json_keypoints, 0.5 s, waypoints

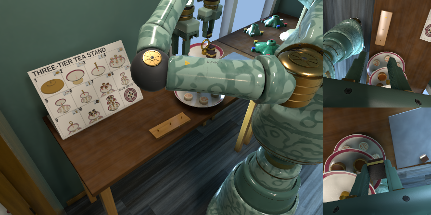R 505 -169 288, 0 -1 -100, -15 -99 1, 28. L 398 193 374, 0 0 -100, 97 -26 0, 41. Base. Camera 4 751 752, 48 -56 -67, -76 -65 0
{"right": {"points": [505.3, -167.8, 408.2, 508.6, -145.0, 288.1, 501.2, -192.2, 288.4]}, "left": {"points": [398.8, 192.6, 494.3, 427.9, 185.1, 374.2, 369.0, 201.1, 374.4]}, "base": [0.0, 0.0, 0.000]}

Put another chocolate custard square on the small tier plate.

{"right": {"points": [485.8, -69.7, 417.6, 488.8, -46.8, 297.4, 481.3, -93.6, 297.7]}, "left": {"points": [399.0, 193.1, 494.6, 428.5, 185.5, 374.5, 369.5, 201.2, 374.6]}, "base": [0.0, 0.1, 0.000]}
